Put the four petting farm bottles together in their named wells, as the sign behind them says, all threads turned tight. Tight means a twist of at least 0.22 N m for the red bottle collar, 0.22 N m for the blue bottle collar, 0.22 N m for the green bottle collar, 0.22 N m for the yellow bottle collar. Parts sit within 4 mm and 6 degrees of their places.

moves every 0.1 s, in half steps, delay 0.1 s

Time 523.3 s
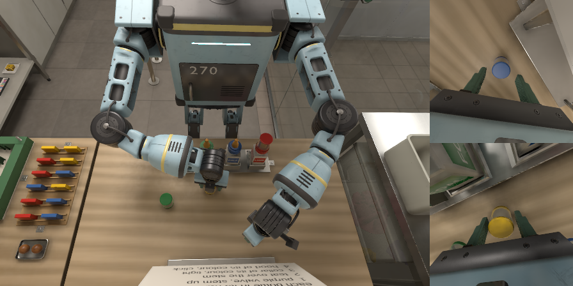C561 R507712319500600500598500483049e433646340 L540699276500600500423500436064e586626336

hold
hold
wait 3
R498480500
R498458500500498500500
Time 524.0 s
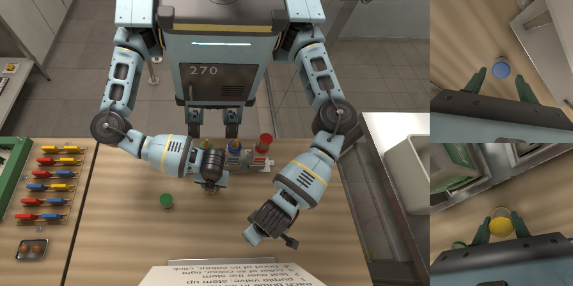C561 R507712319500600500598500483043e432646340 L540699276500600500423500436064e586626336

R498432502500496500500
R494416506500494500500
R487406513500494500500
R481400519502492500500
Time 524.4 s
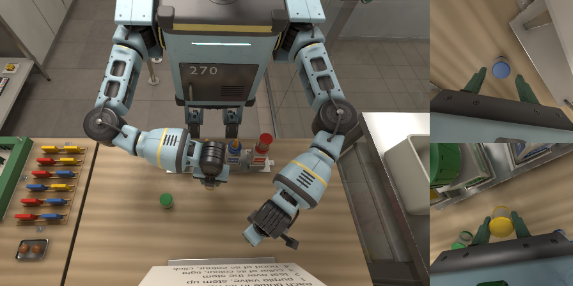C561 R506698319500600499599500485043e430640339 L540699276500600500423500436064e586626336

R473402525502492500500
R465406532500494500500
R456414540500494502500e456450508
R450422546502492502500
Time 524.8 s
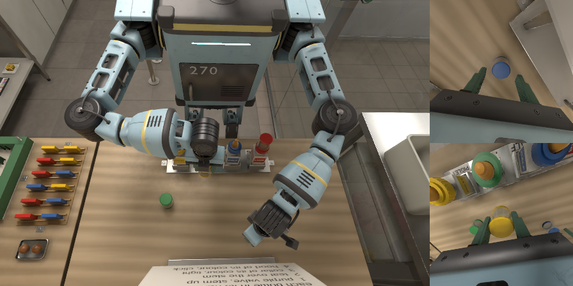C561 R500677325501600499600499491043e423629339 L541699276500600500423500436064e586626336

R444428553502492500500
R439438557502494500500e439456525
R440452555502494500500e439448531
R448464550500494500500e447462530
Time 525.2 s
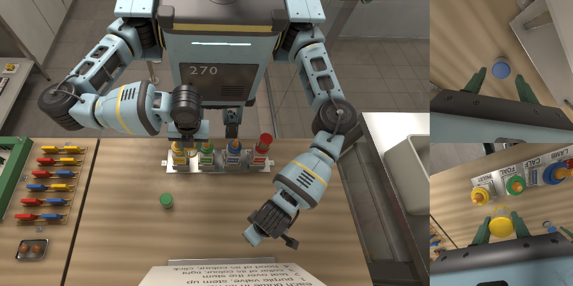C561 R487661336500600499600500496043e411619343 L540699276500600500423500436064e586626336

R458482540500496500500e457484526
R467504530502498502500
R481528517502498502500
R492546506
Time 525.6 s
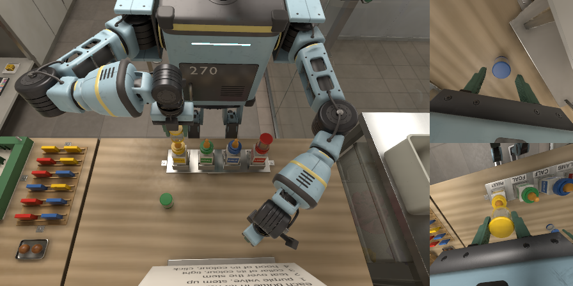C561 R478657345500600500600500500043e401615348 L540699277500600500423501436064e587626336

R500548500
R500540500
R500524500
R500510500
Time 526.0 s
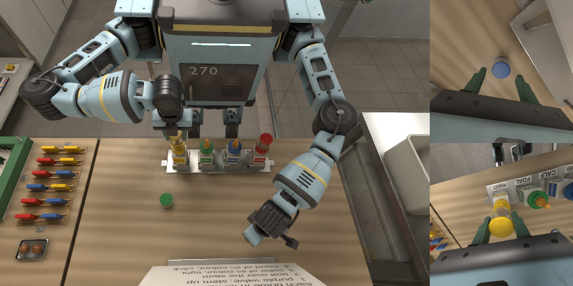C561 R477667346500600500600500500043e400620349 L540699276500600500423500436064e587626336

R500504500
hold
hold
hold
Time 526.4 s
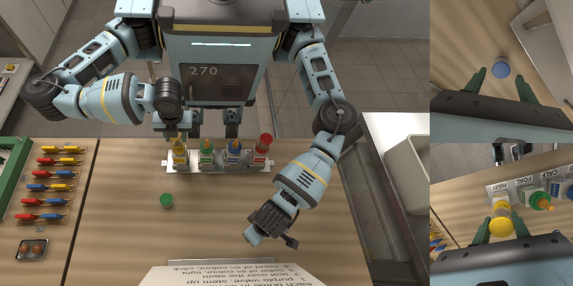C561 R477668346500600500600500500043e400621350 L541699276500600500423500436064e587626336

R506506500500500510500
R512514501499500522500
R512518499499500526500e556480465
R506518500501500522500e547468476
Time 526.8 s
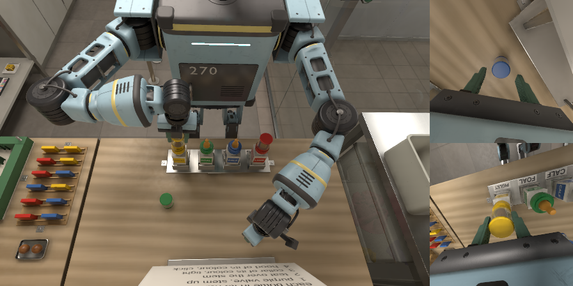C561 R478670346489599500599511500043e405621346 L540699276500600500423501436064e586626336

R500512500501500514500e525478487
R498508500
R496504500500500498500
R496504500500500496500
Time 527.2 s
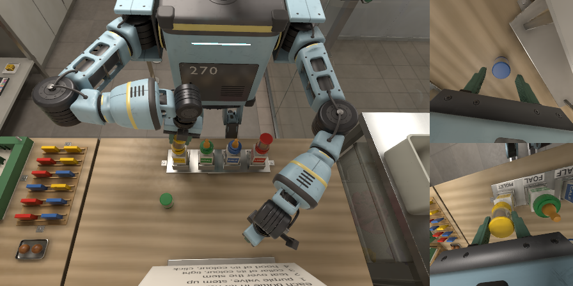C561 R478673346481598500598519500043e411617343 L540699276500600500423501436064e586626336

R496504500499500488500
R496504500499500482500
R496504500499500478500
R496506500501500480500
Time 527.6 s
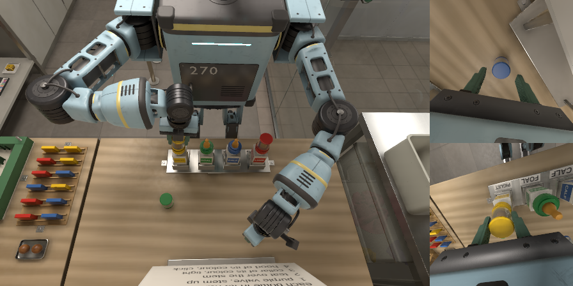C561 R478673346491600500600509500043e406619345 L541699276500600500423500436064e586626336

R498506500499500486500
R500506500500500494500
R500506500
hold
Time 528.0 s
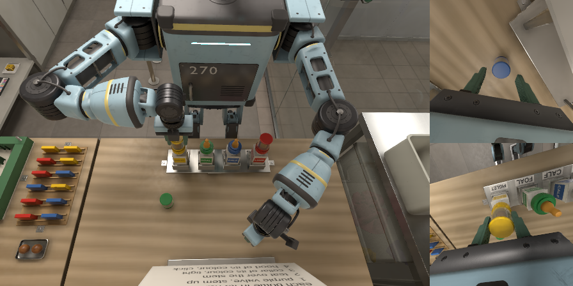C561 R477674346500600500600500500043e400621350 L540699276500600500423500436064e586626336

hold
R500510500
R500516500
R500522500
R500526500
R500528500
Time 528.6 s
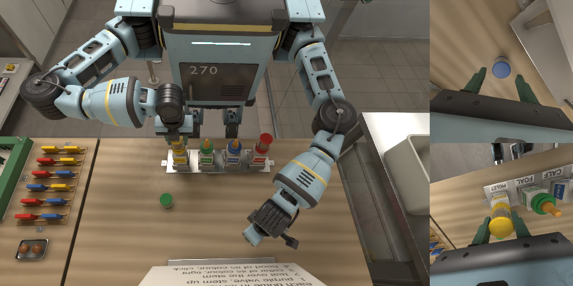C561 R477674346500600499600500500043e400621350 L541699277500600500423500436064e586626336

R498530500
hold
hold
R500524500
R500516500
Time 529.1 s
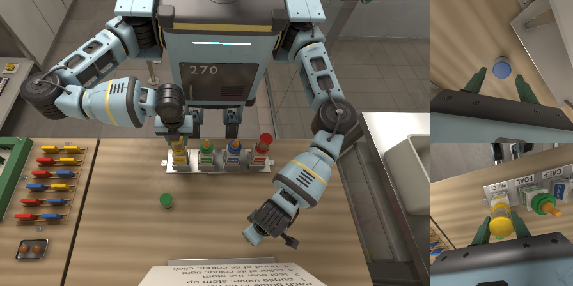C561 R477674346500600499600500500043e399621350 L541699277500600500423501436064e586626336

R500508500
R500500500
R500496502
R500492502
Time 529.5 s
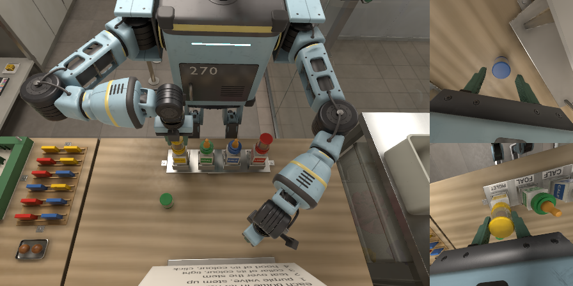C561 R477674346500600500600500500043e400621350 L540699276500600500423501436064e586626336

R500492500
R500496500
R500498500
hold
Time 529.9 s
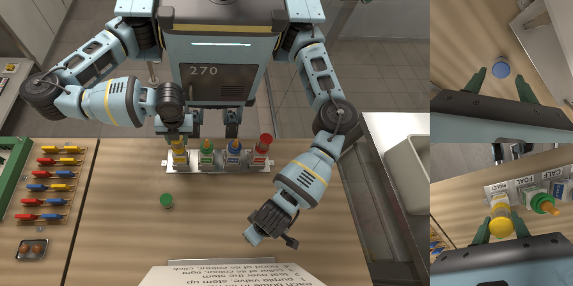C561 R477673346500600500600500500043e400621349 L541699276500600500423500436064e587626336

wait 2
R500506500
R500510500
R500508500
R500506502
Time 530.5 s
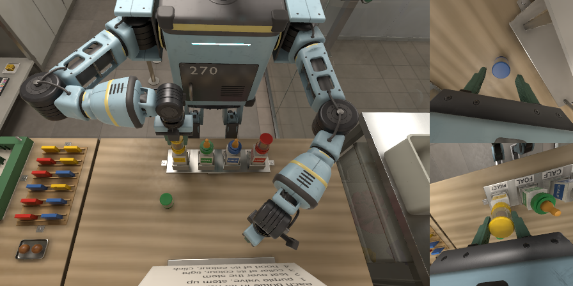C561 R477674346500600500600500500043e400621350 L540699276500600500423500436064e586626336

hold
hold
hold
hold
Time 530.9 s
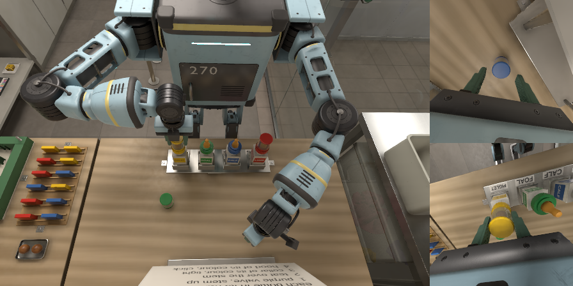C561 R477674346500600499600500500043e400621350 L540699276500600500423500436064e586626336

R500504500502500500513
hold
hold
hold
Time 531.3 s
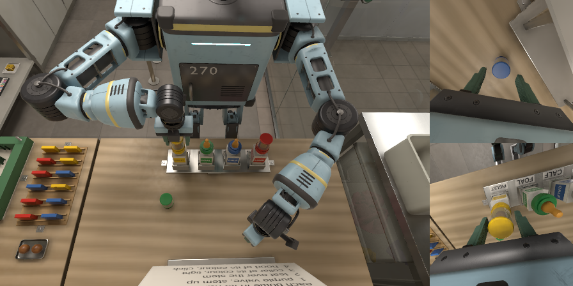C561 R477675346500600500600500500056e400622350 L540699276500600500423500436064e586626336

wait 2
R500480500500500500508 L500516500
R500458500 L500534500
R500444498 L500544502
R500442496e500462502 L500544500
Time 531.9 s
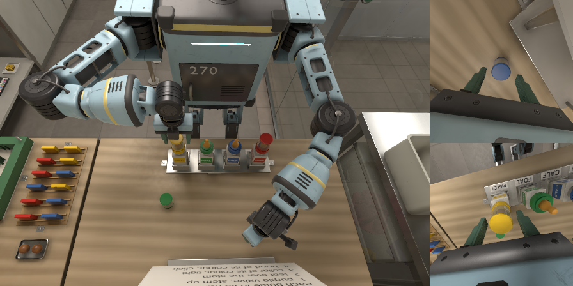C561 R477670346500600500600500500064e400619349 L540702276500600500423501436064e586628336

R495456486e498470504 L500538500
R491478470e494486504 L500528500
R486506451 L500522502
R483526435 L500508498500500500470
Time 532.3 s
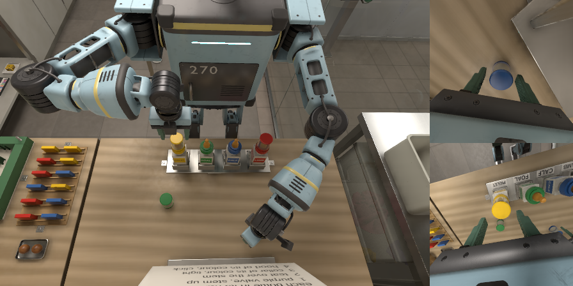C561 R476661343500600500600500500064e399613350 L541711277500600500423501436064e583633336

R480542423
R478554417
R476562415
R478566417
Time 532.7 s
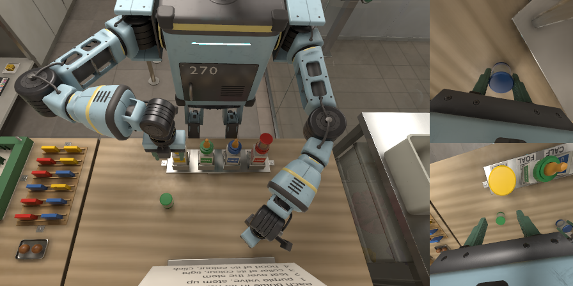C561 R472669326500600501600500500064e399619350 L541712276500600500423501436044e583633336

R480574425
R483578435 L500498500
R488578453 L500482502
R493572468 L500460504e518470497
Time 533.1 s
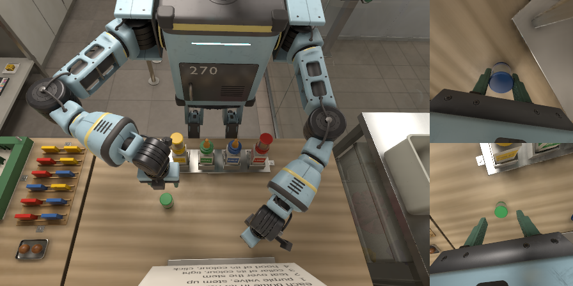C561 R468684309500600501600500500064e401626349 L541712276500600500423501436044e583633336

R495558484e510518498 L499438512e528456497
R498542494e506512500 L495426524e536452500
R500522498 L490418541e542448504
R500512502 L489422557e546448508
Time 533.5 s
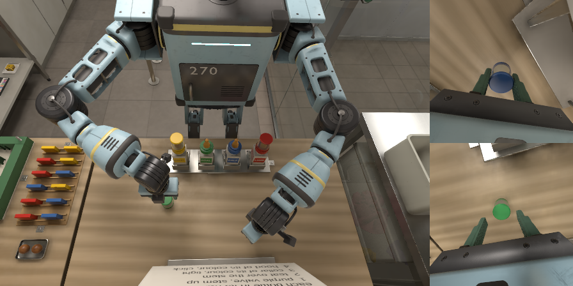C561 R467697305500600500600500500064e403631348 L540699279500600500423500436044e589625336

R500504500 L485426569e545450512
L484434577e541456514
L482442583e535462512
L482448585e531466513
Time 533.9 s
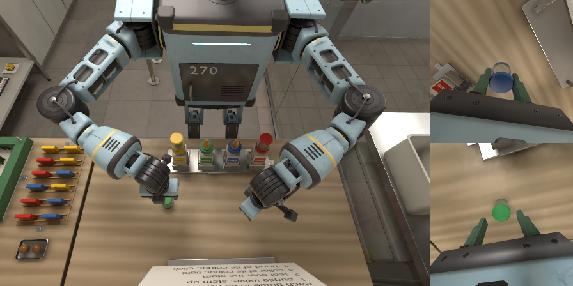C561 R467698305500600500600500500064e403632348 L537682293500600499423500436044e599614338

R500500500 L482450587e525466513
L480452589e519468511
L480454591502498502500e512470509
L480454589e508470508
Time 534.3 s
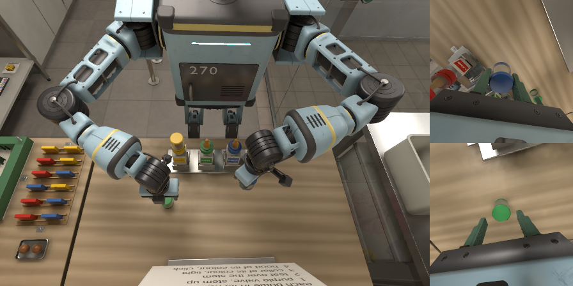C561 R467699305500600500600500500064e403632348 L533671312500600500423500436044e604606341

L478452589e500466508
L480456587
L482460579
L485470569
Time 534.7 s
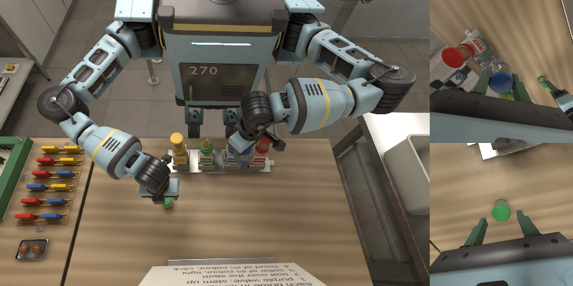C561 R467698305500600500600500500064e403632348 L529661332500600500424499436044e605599343

L486486553
L490504539
L495526522
L498542508e494514494
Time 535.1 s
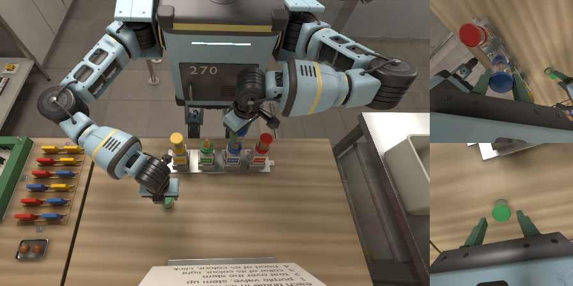C561 R467699305500600500600500500064e403632348 L526657344500600500424500436044e603597343

L500544500
L500538498
L500524500
L500510500
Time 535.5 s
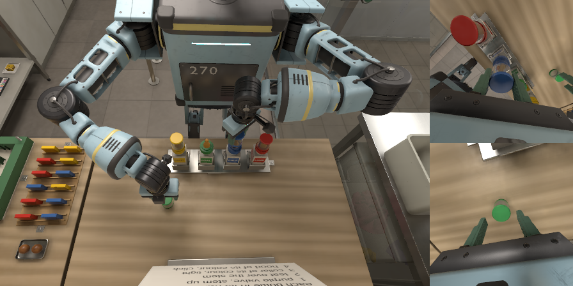C561 R467699305500600500600500500064e403632348 L526666345500600501424500436044e602600341

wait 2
L500500500
hold
L500502500500500498500
L498506498508500490500
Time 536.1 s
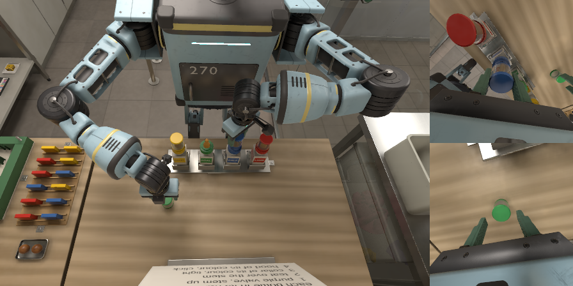C561 R467699305500600500600500500064e403632348 L526668345500600500424500436044e602601341

L496510496513500483500
L494514494515500481500
L496514496513500483500
L498510498508500490500
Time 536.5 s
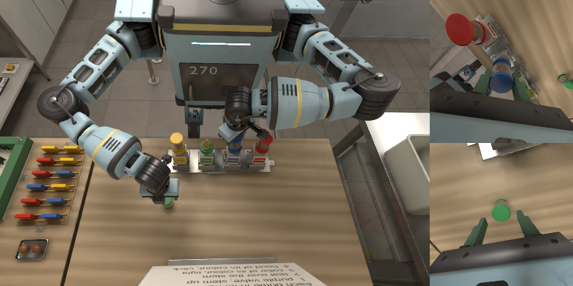C561 R467699305500600500600500500064e403632348 L525670344510599509424513436044e596602339

L502506500
L504504504
L504504504498500502500
L502504504494500508500
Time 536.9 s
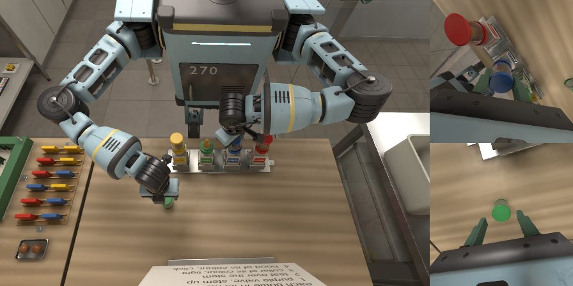C561 R467699305500600500600500500064e403632348 L525671344515598512425519437044e593603338

L502504502489500515500
L504504502487500517500
L502504502487500517500
L500506502493500512500
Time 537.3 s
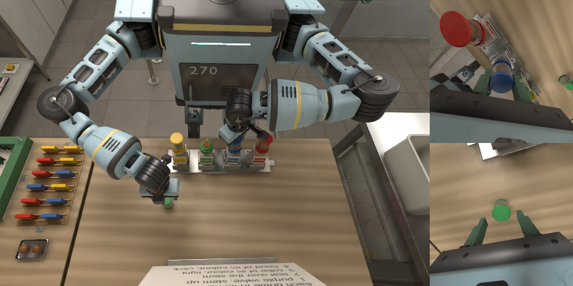C561 R467699305500600500600500500064e403632348 L526672345506600505424507436044e599604339

L500504502496500506500
L500504500
L500504500
hold
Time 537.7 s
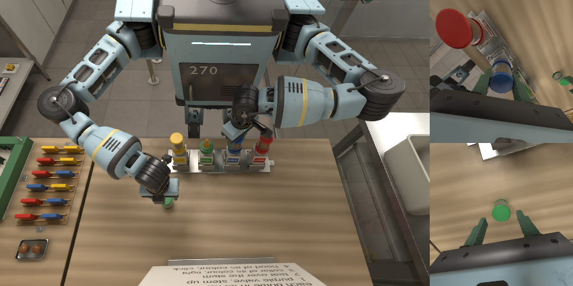C561 R467699305500600500600500500064e403632348 L526673345500600500424500436044e602604340

hold
L500508500
L500514500
L500518500
L500524500
L502524500
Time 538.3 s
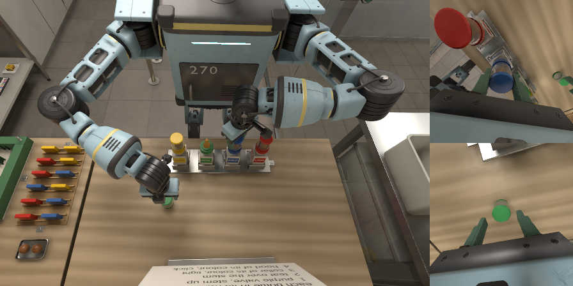C561 R467699305500600500600500500064e403632348 L526673345500600500424500435044e602605340

L500526500
L500528500
hold
L502520500
L502512500e498498498
L500504502
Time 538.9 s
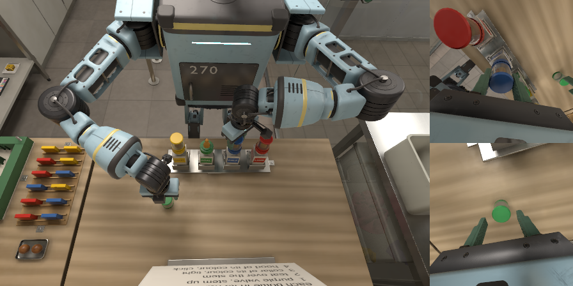C561 R467699305500600500600500500064e404632348 L526673345499600500424499435044e602605340

L500496502
L500492500
L500490500
L500492500
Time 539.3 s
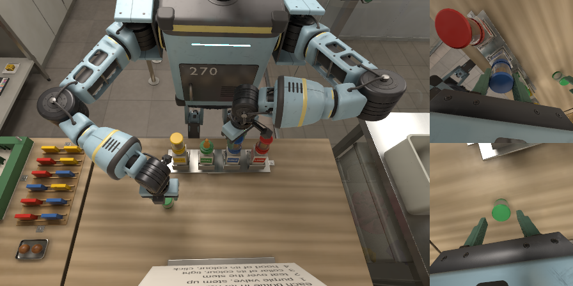C561 R467699305500600500600500500064e403632348 L526673345500600500423500436044e602604340

hold
hold
hold
L502504502
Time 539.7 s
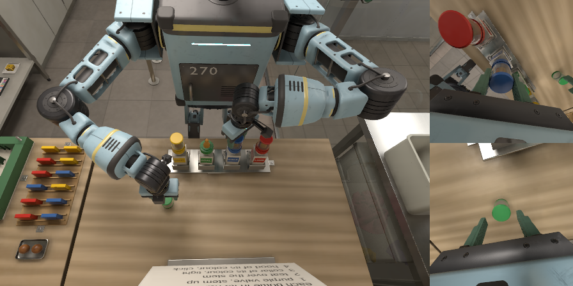C561 R467699305500600500600500500064e403632348 L526672345500600500424500436044e602603341

L502510502
L500510500
L500508500
hold
